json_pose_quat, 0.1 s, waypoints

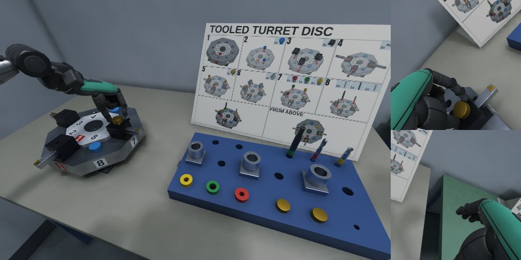R 372 -401 306, 0 1 -100, 90 -43 0, 96, tips 15 -12 123, 21 106 124, 4 106 125, -13 107 122, -28 104 102. L 469 388 102, 1 0 -100, -96 27 -1, 5, tips 0 -32 125, 32 -59 126, 6 -45 69, -10 -42 62, -21 -40 57. Base. Head 17 32. Camera 153 26 383, 72 25 -65, 29 -96 -5
{"right": {"position": [0.372, -0.401, 0.306], "rotation": [0.003, -0.844, -0.536, -0.002], "gripper": 0.096, "thumb": [0.015, -0.012, 0.123], "index": [0.021, 0.106, 0.124], "middle": [0.004, 0.106, 0.125], "ring": [-0.013, 0.107, 0.122], "little": [-0.028, 0.104, 0.102]}, "left": {"position": [0.469, 0.388, 0.102], "rotation": [0.003, -0.603, 0.797, -0.001], "gripper": 0.005, "thumb": [0.000, -0.032, 0.125], "index": [0.032, -0.059, 0.126], "middle": [0.006, -0.045, 0.069], "ring": [-0.010, -0.042, 0.062], "little": [-0.021, -0.040, 0.057]}, "base": [0.000, 0.000, 0.000], "head": [0.300, 0.555]}

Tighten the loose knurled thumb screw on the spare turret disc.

{"right": {"position": [0.372, -0.401, 0.307], "rotation": [0.003, -0.844, -0.536, -0.001]}, "left": {"position": [0.469, 0.387, 0.101], "rotation": [-0.001, -0.603, 0.798, 0.001], "gripper": 0.013, "thumb": [0.006, -0.025, 0.125], "index": [0.026, -0.066, 0.126], "middle": [0.006, -0.045, 0.070], "little": [-0.021, -0.041, 0.056]}, "base": [0.000, 0.001, 0.000], "head": [0.285, 0.557]}
